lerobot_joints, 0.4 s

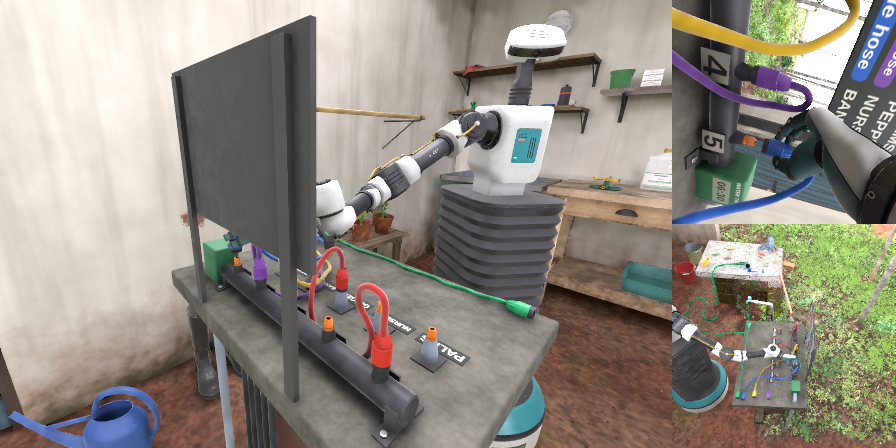R joints 22 57 44 -20 -39 12, 349 -887 131, -38 -82 -43, 88 -46 9, 18, tips 15 29 124, 26 63 126, 6 61 125, -10 43 56, -22 41 51. Torso joints 337. Base. Camera 1010 -754 358, -95 13 -29, 13 99 2
{"j1.pos": 22.0, "j2.pos": 57.5, "j3.pos": 44.4, "j4.pos": -19.9, "j5.pos": -38.9, "j6.pos": 11.6, "grip.pos": 19, "thumb_x.pos": 14.5, "thumb_y.pos": 29.1, "thumb_z.pos": 124.3, "index_x.pos": 25.6, "index_y.pos": 63.2, "index_z.pos": 125.9, "middle_x.pos": 6.5, "middle_y.pos": 61.3, "middle_z.pos": 125.4, "ring_x.pos": -10.1, "ring_y.pos": 42.9, "ring_z.pos": 55.7, "little_x.pos": -21.8, "little_y.pos": 41.4, "little_z.pos": 51.1, "t1.pos": 337.3, "forward.pos": 0.0, "left.pos": 0.0, "turn_left.pos": 0.0}

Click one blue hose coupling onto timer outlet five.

{"j1.pos": 23.1, "j2.pos": 56.5, "j3.pos": 42.4, "j4.pos": -21.2, "j5.pos": -37.8, "j6.pos": 11.5, "grip.pos": 3, "thumb_x.pos": 19.2, "thumb_y.pos": 67.1, "thumb_z.pos": 107.3, "index_x.pos": 21.2, "index_y.pos": 43.2, "index_z.pos": 118.6, "middle_x.pos": 5.0, "middle_y.pos": 43.2, "middle_z.pos": 116.1, "ring_x.pos": -10.2, "ring_y.pos": 43.2, "ring_z.pos": 55.4, "little_x.pos": -21.1, "little_y.pos": 40.5, "little_z.pos": 51.8, "t1.pos": 337.2, "forward.pos": 0.0, "left.pos": 0.0, "turn_left.pos": 0.0}
